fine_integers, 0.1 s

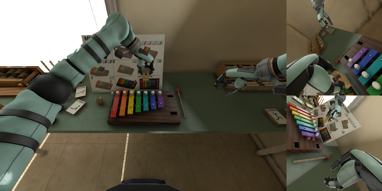R 491 -304 952, 0 0 -100, 82 57 0, 13, tips 13 21 105, 13 57 106, 5 37 62. L 612 -15 940, 0 0 -100, 1 100 0, 16, tips 13 -19 104, 13 -57 105, 5 -38 53. Base. Head 0 34. Camera 227 -1 1234, 64 0 -77, 0 -100 0
49075,-30389,95161,-14569,-27829,-28,1327,1275,2102,10458,1321,5687,10579,539,3691,6186,61233,-1486,94006,217,31412,55,1552,1254,-1918,10429,1297,-5678,10524,537,-3782,5304,0,0,0,9,5897

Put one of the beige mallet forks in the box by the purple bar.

49078,-30389,95165,-14563,-27827,-49,1358,1263,2107,10456,1312,5668,10578,536,3695,6178,59575,-6519,94341,82,31423,-64,23,1363,-2945,10197,1372,-4654,10299,539,-3788,5301,0,7,2,21,5893
